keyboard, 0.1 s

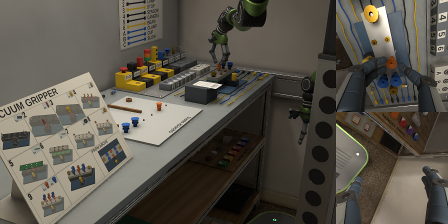R 610 719 1707, -14 87 48, -4 -49 87, 126, tips 0 -75 146, 12 74 147, -12 74 147. L 259 452 1945, 2 100 -3, -67 4 74, 23, tips 0 21 146, 12 -20 147, -12 -19 146. Base. Camera 1440, 0 35 94, 100 -1 0

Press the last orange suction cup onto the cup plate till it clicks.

L> a12 r7 s16 q1 z6
